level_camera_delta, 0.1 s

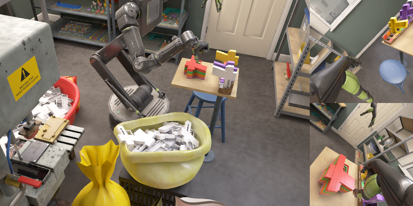R 300 821 1394, 29 95 7, 53 -22 82, 37, tips 15 11 125, 15 82 126, 6 44 74, -10 40 66, -21 39 59. L 415 713 1863, 0 100 0, -88 0 48, 96, tips 15 12 123, 21 -106 124, 4 -106 125, -13 -107 122, -28 -104 102. Base. Camera 975, 3 65 76, 100 -4 0

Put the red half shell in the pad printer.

R501522519475496489499t500499500i500501500m500500500r500500500l500500500 L500500500 B500500500
